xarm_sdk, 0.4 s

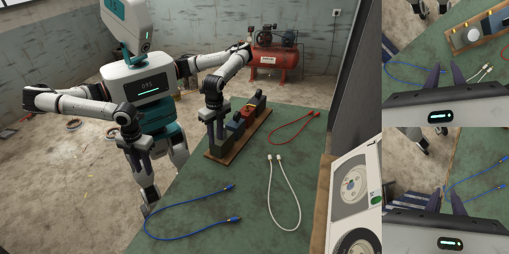R 460 -158 198, -1 0 -100, 76 65 0, 34. L 459 162 198, -2 -1 -100, -16 99 -1, 34. Base. Camera 1132 -218 853, -74 30 -60, 45 88 -11
right.set_servo_cartesian([459.9, -158.1, 197.7, -179.7, -0.2, 130.6])
right.set_gripper_position(225)
left.set_servo_cartesian([459.0, 162.5, 198.1, -179.7, -1.1, -170.5])
left.set_gripper_position(226)
base.move(0.0, 0.0, 0.0)

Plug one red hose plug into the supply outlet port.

right.set_servo_cartesian([459.6, -159.5, 197.7, -179.8, -0.2, 130.6])
left.set_servo_cartesian([459.3, 160.9, 198.1, -179.8, -1.1, -170.6])
base.move(0.0, 0.0, 3.4)
